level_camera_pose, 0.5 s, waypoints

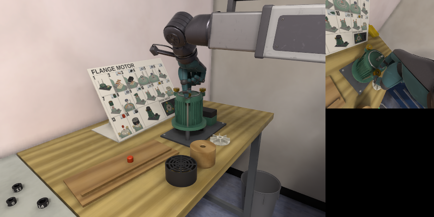R 80 188 690, 1 100 0, 42 0 91, 2, tips 16 31 122, 16 64 122, 7 32 70, -8 28 65, -16 31 57. Base. Camera 1194, -1 33 94, 100 4 0
R520547422501600500542500591002t500500500i500500500m500500500r500500500l500500500 B500500500

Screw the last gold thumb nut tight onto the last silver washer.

R518547421499600499580501560003t501500500i500501500m500499501r499500500l501500500
